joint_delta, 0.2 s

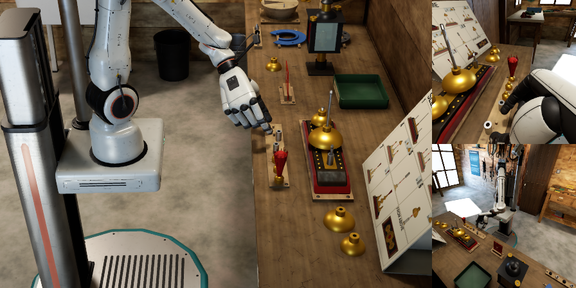R joints -36 3 135 -78 72 159, 505 69 71, 55 -3 -83, -5 -100 0, 23, tips 22 36 177, 21 98 179, 9 61 105, -14 58 93, -31 56 84. Torso joints 440. Base. Camera 326 -1452 1040, 1 82 -57, 100 -2 -1

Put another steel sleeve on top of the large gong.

R500502501502499501499t500500500i500499500m500500500r500500499l500500500 B500500500
